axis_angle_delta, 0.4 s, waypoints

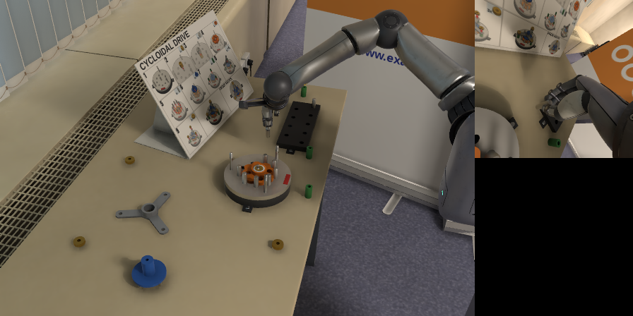R 562 -243 104, 0 -1 -100, 29 -96 1, 5, tips 13 29 104, 20 47 105, 5 46 105, -9 36 49. Base. Camera 306 917 903, 22 -76 -61, -96 -28 0

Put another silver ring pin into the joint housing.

position: 1.4 8.8 0.1; rotation: 0.18 0.08 -0.98 2.3; gripper: 0.0; thumb: 0.0 0.6 -0.1; index: -0.1 -0.3 -0.1; middle: 0.0 -0.4 -0.2; ring: 0.0 0.0 -0.1
base: 0.0 0.0 0.0
